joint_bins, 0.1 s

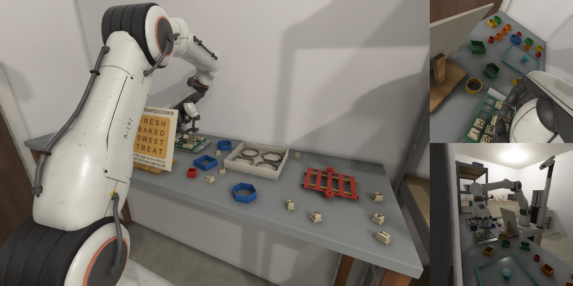R joints -12 34 71 4 89 -111, 643 231 873, -8 -14 -99, -1 99 -13, 0, tips 24 51 155, 26 80 157, 9 64 89, -14 61 79, -31 59 72. Torso joints 355. Base. Camera -25 -268 1189, 81 44 -39, 47 -88 -2

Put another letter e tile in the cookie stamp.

128 129 128 128 128 128 0 128 128 128 128 128 128 128 128 128 128 128 128 128 128 128 128 128 128 128
